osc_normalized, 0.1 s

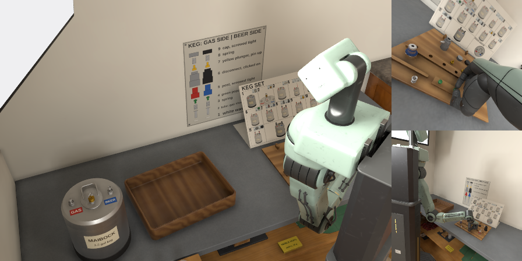R 191 -543 778, 0 0 -100, 83 -56 0, 0, tips 22 43 129, 25 66 131, 8 52 84, -13 49 74. Base. Camera -234 819 2115, 51 -58 -64, -76 -64 -3

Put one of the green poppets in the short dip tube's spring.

[0.000, 0.000, 0.000, 0.000, 0.000, 0.000, 1.00, 0.000, 0.000, 0.000, 0.000, 0.000, 0.000, 0.000, 0.000, -0.008, 0.000, 0.003, -0.006, 0.000, 0.000, 0.000]
